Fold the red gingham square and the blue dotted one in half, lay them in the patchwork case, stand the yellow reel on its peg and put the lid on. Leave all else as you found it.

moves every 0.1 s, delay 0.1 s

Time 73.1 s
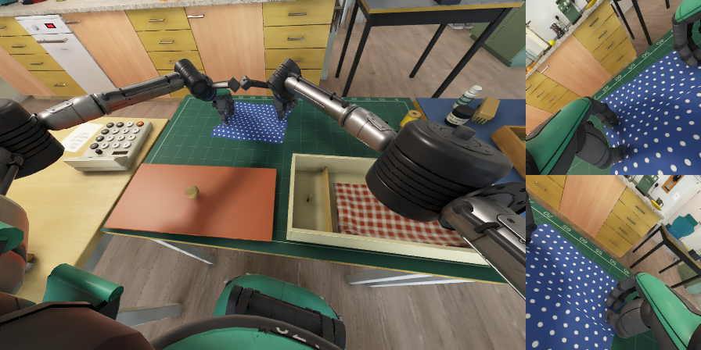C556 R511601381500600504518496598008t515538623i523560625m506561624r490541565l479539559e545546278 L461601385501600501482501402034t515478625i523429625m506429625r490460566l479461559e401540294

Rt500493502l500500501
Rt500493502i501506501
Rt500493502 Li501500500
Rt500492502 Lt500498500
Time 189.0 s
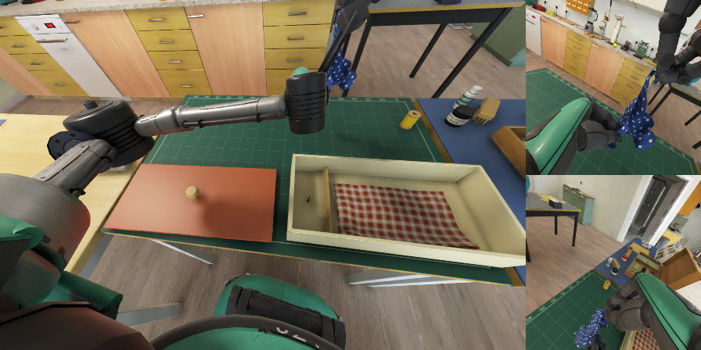C556 R538525351507595530599489510000t516540625i525549625m506543623r490543556l478542551e565496269 L532559347568554549558500419000t516456625i527451625m505453625r490457556l478458551e431549305

hold
hold
hold
hold
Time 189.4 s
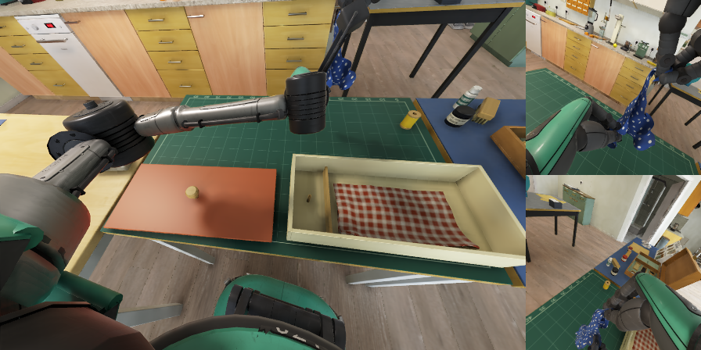C556 R538525351507595530599489510000t516540625i525549625m506543623r490543556l478542551e565496269 L532559347568554549558500419000t516456625i527451625m505453625r490457556l478458551e431549305

hold
R501501498500498501500 L498499499500501500500
R502502497500496501500 L497498500499503501500
R505503496501492501500 L495497501499505503500
R508503496501489501500 L493495501499507505500
R510504496500485502500 L492494502498509506500
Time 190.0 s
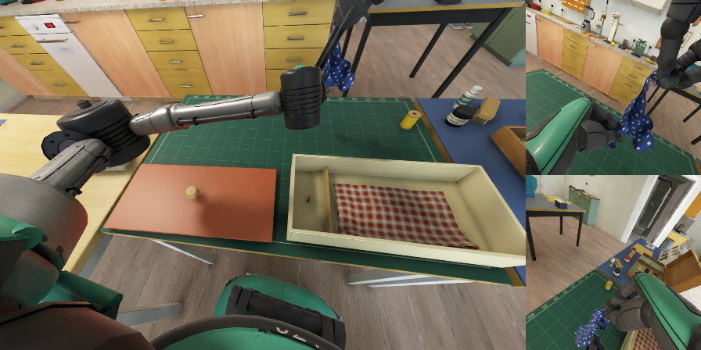C556 R539526351505595531598490516000t516540625i525549625m506543623r490543556l478542551e569495268 L531559348569556546555501416000t516456625i527451625m505453625r490457556l478458551e429549305

R511505496500483502500 L491493503497510506500e483488498
R511506495501482502500 L490493503497511506500
R511506495501482502500 L490492502497511507500
R511505496500482502500 L490492502497511507500
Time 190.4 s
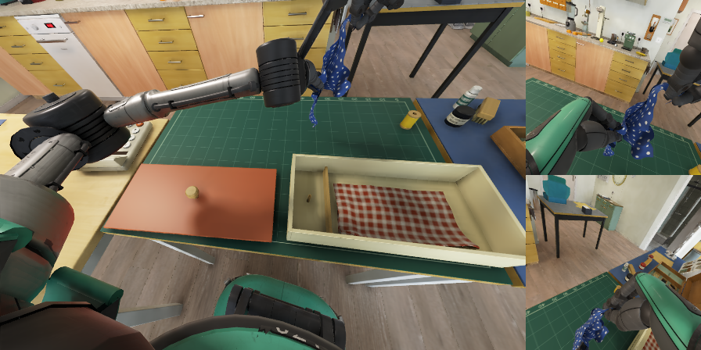C556 R543528350495595531592492538000t516541625i525548625m506543623r490543556l478542551e582497264 L528556349569564534542502409000t516456625i527451625m505453625r490457556l478458551e422544304

R511505496500482502500e526508487 L490493503497511507500
R511505495501482502500e525511488 L490493504498511506500
R510505495501482502500e524513488 L491492503498511506500
R510505496501482502500 L491492503498511507500
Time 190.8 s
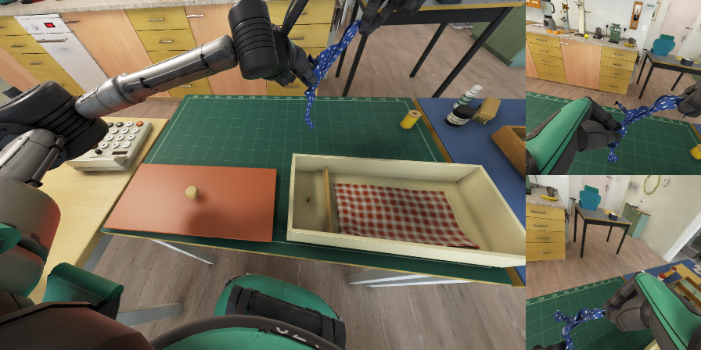C556 R547530348485594529579494561000t516541624i525548625m506543623r490543556l478542551e595500258 L524553350567571520527501404000t516456625i527451625m505452625r490457556l478458551e416540302

R510506497500482502500 L492492503498512507500
R509507497499483502500 L492492503499512508500
R508508497500483502500 L493490502500512508500
R507508497500482503500 L494490502500512508500
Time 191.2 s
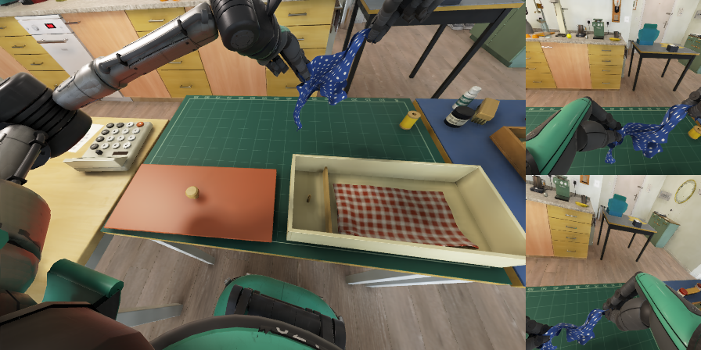C556 R551533348475594524561496579000t515541624i525548625m506544623r490543556l478542551e604505252 L520551351562579507511501401000t516456625i527451625m505452625r490457556l478458551e412536301

R508508497499482502500 L495490502501513507500
R508508497499482502500 L495489502501513507500
R507509497499482502500 L494489502501513508500
R507509498500482502500e506513497 L494489502501513508500
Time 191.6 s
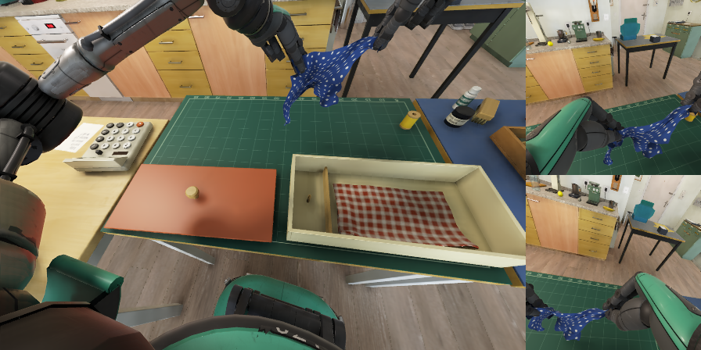C556 R554536347467593515538498592000t515542624i525548625m506544624r490543556l478542551e610512247 L518546352553585497492502400000t516456625i527451625m505452626r490457556l478458551e412533301

R507508498500483502500e503510499 L495490502501513508500e509492505
R506507498499484502500 L495492501500511507500
R504505498500486501500 L495492501500509506500
R503506497500490501500 L496495500501507504500
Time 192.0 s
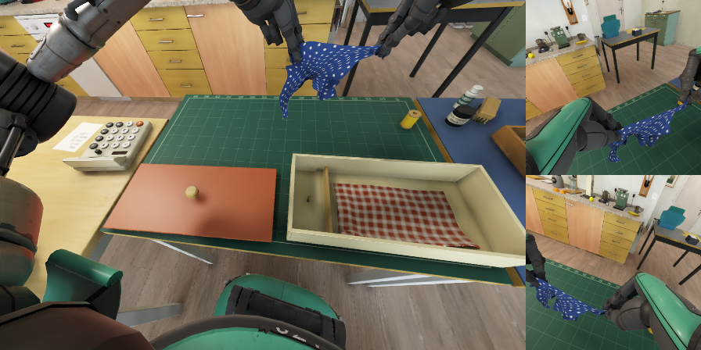C556 R556539346462592506514500599000t515542624i525548625m506544624r490543556l478542551e613515245 L515542353542590490474501403000t515455625i527451625m505452626r490457556l478458551e413529301

R502503498500494501500 L498496500501505503500
hold
R499500498500499500500
R499500498
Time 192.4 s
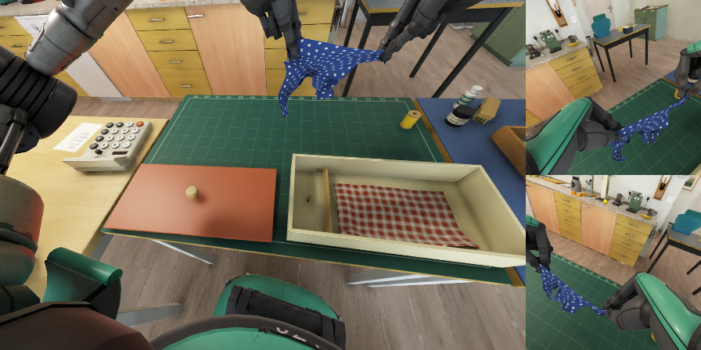C556 R557540345461592501504500600000t515542624i525548625m506544624r490543556l478542551e614518245 L514540353537592487467500406000t515455625i527451625m505452626r490457556l478458551e415528302

hold
hold
hold
hold
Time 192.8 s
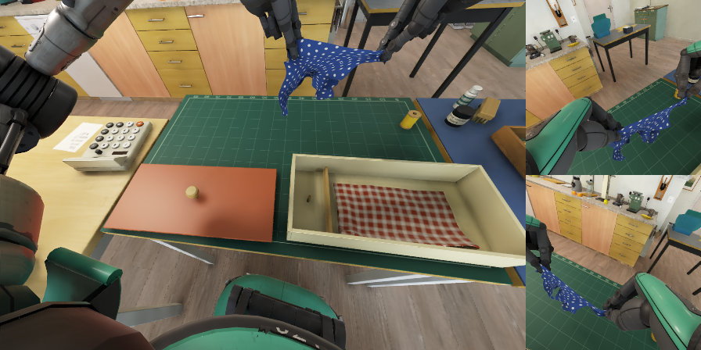C556 R557540345461592501504500600000t515542624i525548625m506544624r490543556l478542551e614518245 L514540353537592487467500405000t515455625i527451625m505452626r490457556l478458551e415528302

hold
hold
hold
R498504500500499501500
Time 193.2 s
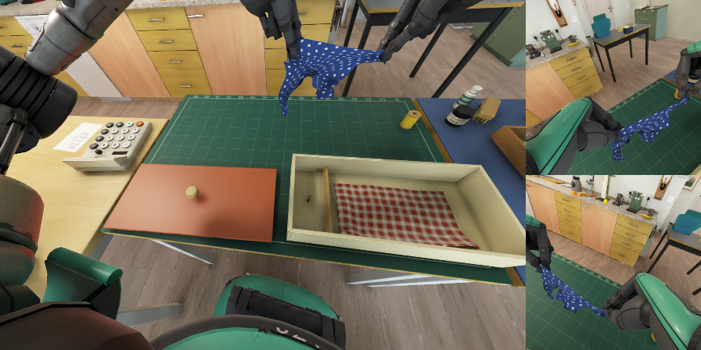C556 R557540345461592501504500600000t515542624i525548625m506545624r490543556l478542551e614518245 L514540353537592487467500405000t515455625i527451625m505452626r490457556l478458551e415528302

R496509501500499503500 L500501498500500499500
R494516503500500505500 L500503498
R492522505501500508500 L501504499499500498500
R489528507501500510500 L501504499499500498500
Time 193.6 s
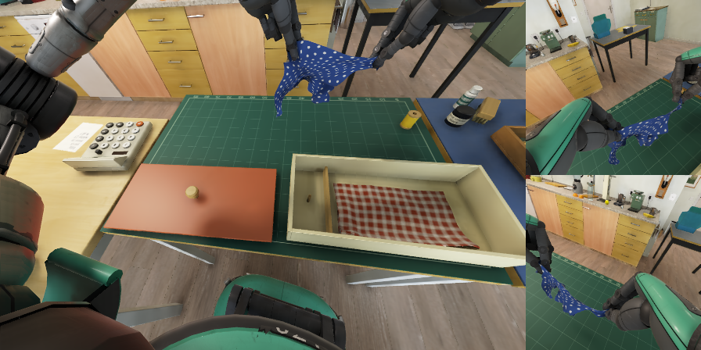C556 R555545347456590501503501600000t515542624i525548625m506545624r490543556l478542551e614520245 L514541353538592487467500405000t515455625i527451625m505452626r490457556l478458551e414529302

R487532509501500511500 L502505499499500497500
R486534509500500512500e494521511 L502505498
R486534509500500512500 L501505498499500498500
R487533509501500512500 L501504498499500497500
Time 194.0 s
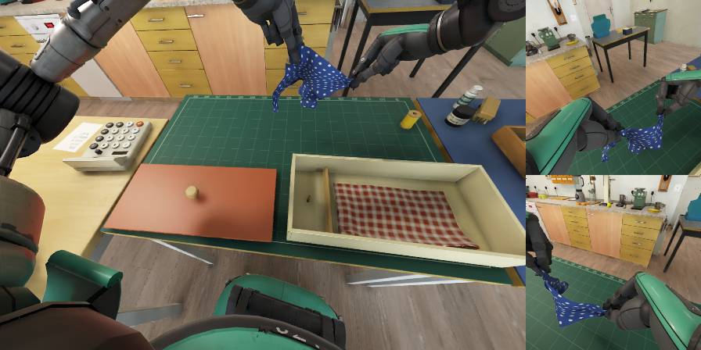C556 R550558351442581501503501600000t515542624i525548625m506545624r490543556l478542551e613528247 L515543353541590486467500405000t515455625i527451625m505452626r490457556l478458551e414530302

R487534509501500512500 L501505498499500497500
R488531508501500511500 L501505498500500498500
R490527507501501509500 L501504499500500498500
R492520504501501507500t502513494i498497498m500500498r500499502l500499501
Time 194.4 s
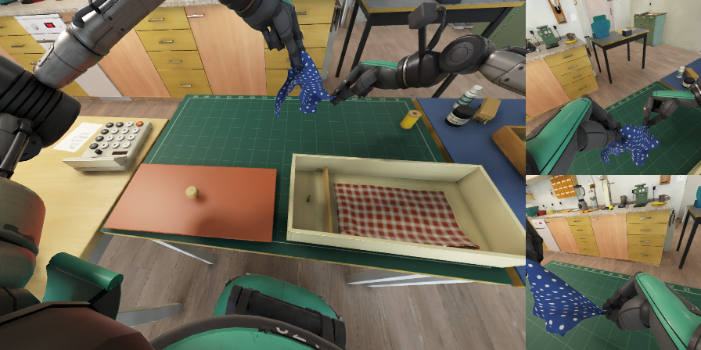C556 R544571355430571501502501600000t515542624i525548625m506545624r490543556l478542551e611538249 L516545353544589485467500405000t515455625i527451625m505452626r490457556l478458551e413532301

R495513502501500505500t501494499i500511501m501514501r500499504l500499503 L500502498499500499500
R498506500500500503500t500480501i500521501m501525502r500498507l501497506
Rt499477501i499516498m501523502r500499505l501498507
R501500498i499515499m500516501
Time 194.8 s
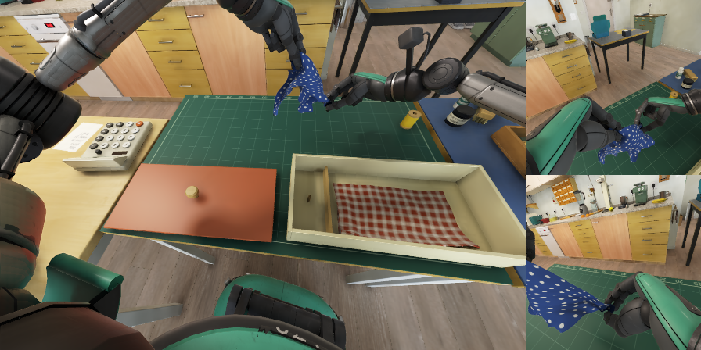C556 R542576357425566502503500600017t516530624i525562626m507563625r490541562l479539556e609543251 L516545353545588484468499405000t515455625i527451625m505452626r490457556l478458551e412532301

R502500497t500495500i499507500m500506500r500500502l500500502
R505499494r500500502l500500501
R509497490r500500502
R514496486e506498492
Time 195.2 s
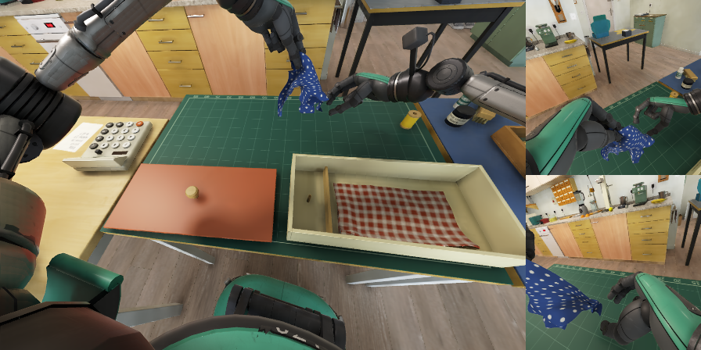C556 R544575356425566502503500600036t515521625i524572625m507573625r490541565l478539559e610543250 L516545353545588484468499405000t515455625i527451625m505452626r490457556l478458551e413532301

R517496483r500499501
R518496483
R516497484
R512497488
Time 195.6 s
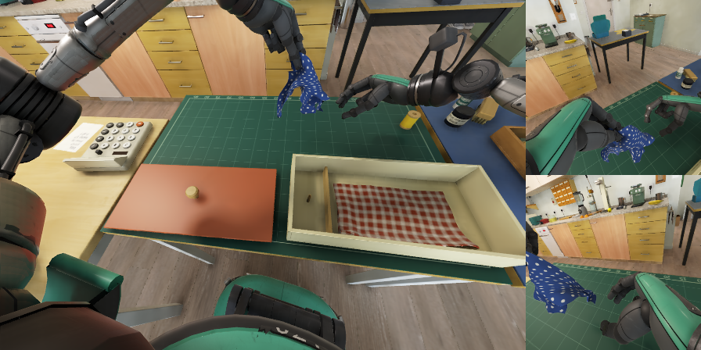C556 R551574350425566502503500600036t515521625i524572626m507573625r490540566l478539560e615542243 L516545353545588484467499405000t515455625i527451625m505452626r490457556l478458551e412532301

R507498492
R503499496
hold
hold
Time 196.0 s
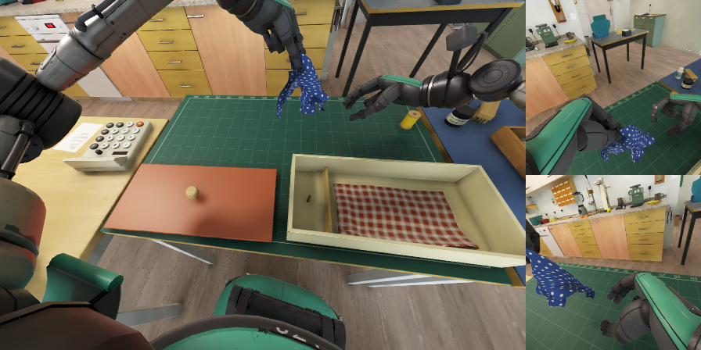C556 R554573347425566502503500600036t515521625i524572626m507573625r490540566l478539560e617542239 L516545353545588484468499405000t515455625i527451625m505452626r490457556l478458551e412532301

hold
hold
hold
hold
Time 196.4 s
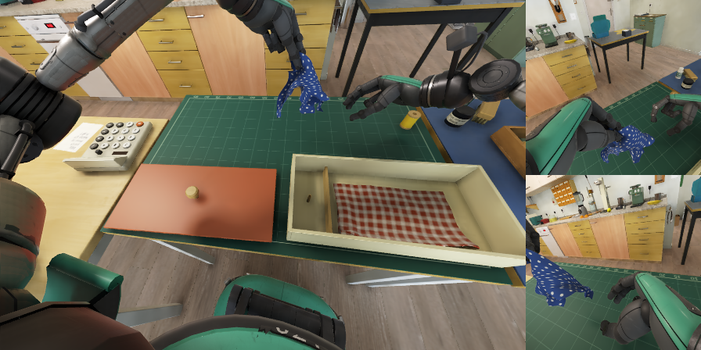C556 R554573347425566502503500600036t515521625i524572626m507573625r490540566l478539560e617542239 L516545353545588484467499405000t515455625i527451625m505452626r490457556l478458551e412532301

hold
hold
hold
hold
hold
